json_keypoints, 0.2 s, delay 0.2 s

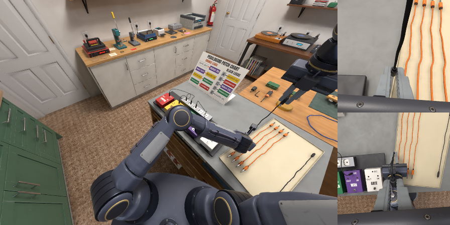R 390 -369 414, 10 -10 -99, -67 -74 0, 10. L 419 -398 70, 52 -52 -68, -71 -70 0, 9. Base. Camera 49 7 688, 64 8 -77, 12 -99 0
{"right": {"points": [377.9, -357.7, 532.5, 400.3, -358.2, 413.7, 380.2, -380.2, 413.7]}, "left": {"points": [356.5, -335.6, 151.1, 408.1, -408.5, 69.7, 428.9, -387.8, 69.6]}, "base": [0.0, 0.0, 0.000]}

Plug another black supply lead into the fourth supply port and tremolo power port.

{"right": {"points": [386.8, -338.3, 524.0, 411.8, -346.5, 406.5, 398.5, -361.5, 406.5]}, "left": {"points": [331.3, -293.2, 192.2, 386.3, -362.9, 110.8, 400.5, -348.8, 110.8]}, "base": [0.2, 0.1, 0.000]}
